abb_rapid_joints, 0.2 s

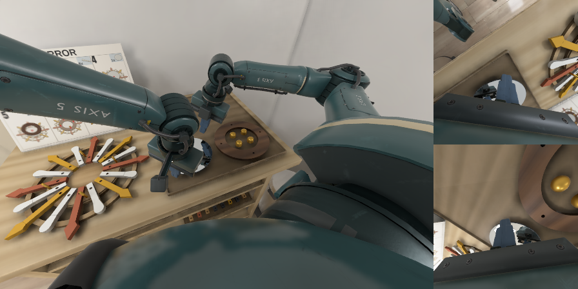R joints 85 67 -79 118 -92 80 110, 439 -252 856, 22 19 -96, -83 -49 -28, 0. L joints 130 -14 -116 101 -66 61 42, 339 -95 846, 25 9 -96, 83 50 26, 0. Torso joints 256. Base. Head -37 46. Camera 93 -49 1185, 56 -42 -72, -61 -80 0
T_ROB_R: MoveAbsJ [85.0,67.2,-79.5,117.6,-91.8,79.7,109.6], vmax, fine, tool0;
T_ROB_R: g_MoveTo 0.0;
T_ROB_L: MoveAbsJ [130.0,-14.1,-116.1,101.4,-66.5,60.7,42.2], vmax, fine, tool0;
T_ROB_L: g_MoveTo 0.0;
Set_torso [255.7];
Set_base [0.0,0.0,0.0];
Set_head [-37.3,45.8];

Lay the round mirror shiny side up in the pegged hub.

T_ROB_R: MoveAbsJ [84.7,68.1,-79.6,118.5,-91.9,79.6,109.6], vmax, fine, tool0;
T_ROB_L: g_MoveTo 0.4;
Set_base [0.0,0.1,0.0];
